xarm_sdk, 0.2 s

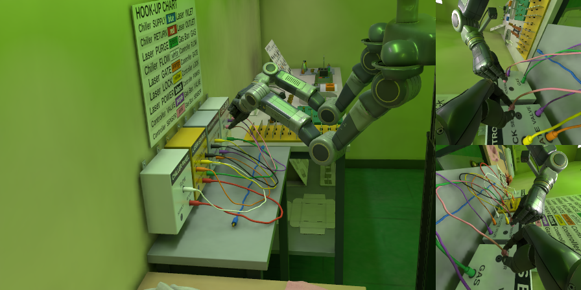R 618 -279 190, 66 10 -74, 1 99 14, 1, tips 12 35 124, 19 56 126, 7 45 63, -10 43 56, -22 42 51. L 616 -160 192, 66 -10 -75, 0 99 -13, 1, tips 14 -35 124, 16 -57 126, 7 -45 63, -10 -43 56, -22 -42 51. Base. Camera 266 1499 730, 23 -91 -34, -97 -21 -8
right.set_servo_cartesian([617.9, -279.2, 189.6, 169.3, 40.8, 172.6])
right.set_gripper_position(6)
right.move_thumb(12.3, 34.9, 124.3)
right.move_index(19.2, 56.3, 126.2)
right.move_middle(6.5, 44.7, 62.6)
right.move_ring(-10.1, 42.9, 55.8)
right.move_little(-21.8, 41.6, 50.8)
left.set_servo_cartesian([616.2, -160.4, 191.7, -170.2, 40.6, -173.5])
left.set_gripper_position(7)
left.move_thumb(13.8, -35.3, 124.1)
left.move_index(16.0, -57.2, 126.1)
left.move_middle(6.5, -45.0, 62.7)
left.move_ring(-10.0, -43.2, 55.6)
left.move_little(-21.8, -41.6, 50.8)
base.move(0.0, 0.0, 0.0)

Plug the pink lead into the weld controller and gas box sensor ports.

right.set_servo_cartesian([624.2, -277.8, 186.5, 169.2, 41.1, 172.5])
right.set_gripper_position(0)
right.move_thumb(17.3, 56.9, 115.4)
right.move_index(20.2, 34.3, 116.2)
right.move_middle(6.5, 44.5, 62.7)
right.move_ring(-10.3, 43.1, 55.6)
right.move_little(-21.4, 41.6, 50.7)
left.set_servo_cartesian([624.9, -159.8, 186.6, -169.6, 41.0, -173.0])
left.set_gripper_position(0)
left.move_thumb(18.1, -61.1, 113.2)
left.move_index(20.8, -31.0, 114.0)
left.move_ring(-10.2, -43.5, 55.4)
left.move_little(-21.4, -41.6, 50.8)
base.move(0.1, 0.1, 0.0)
